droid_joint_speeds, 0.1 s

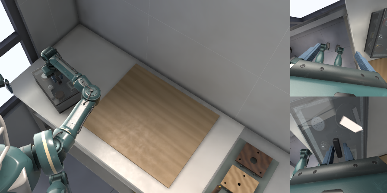R joints 81 49 -74 79 82 -98 11, 538 -326 911, 0 0 -100, 29 -96 0, 28. L joints 108 5 -91 75 -73 95 -109, 463 -42 1028, 0 0 -100, 0 -100 0, 110. Torso joints 335. Base. Camera -525 -370 2386, 46 -21 -86, -36 -93 3

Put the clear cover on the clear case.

[0.10, -0.02, 0.04, 0.01, 0.04, -0.13, 0.03, 0.74, 0.00, 0.01, 0.00, 0.01, 0.00, 0.00, 0.00, 0.00, 0.000, 0.000, 0.000, 0.00]
